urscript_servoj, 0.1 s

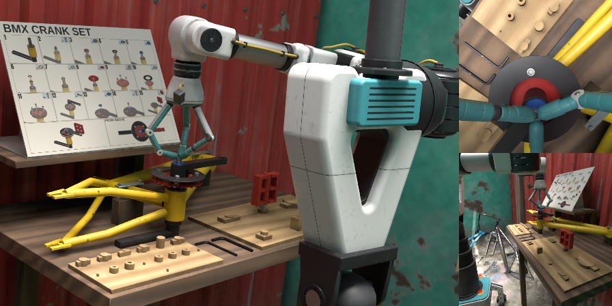R joints 93 30 -81 110 92 -98 63, 549 -38 155, 0 0 -100, 95 30 0, 5, tips 0 -7 165, 9 5 167, -8 6 166. Torso joints 308. Base. Camera -675 800 531, 76 -61 -22, -60 -79 11
servoj([1.6289, 0.5203, -1.4210, 1.9275, 1.6050, -1.7150, 1.1064])
rq_move(247)
set_thumb([0.000, -0.007, 0.165])
set_index([0.009, 0.005, 0.167])
set_middle([-0.008, 0.006, 0.166])
set_torso([0.308])
set_base([0.000, 0.000, 0.0000])

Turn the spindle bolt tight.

servoj([1.6342, 0.5282, -1.4280, 1.9354, 1.6057, -1.7035, 1.6823])
rq_move(255)
set_thumb([0.000, 0.001, 0.161])
set_index([-0.004, -0.002, 0.159])
set_middle([0.004, -0.001, 0.159])
set_base([0.000, 0.000, 0.0001])
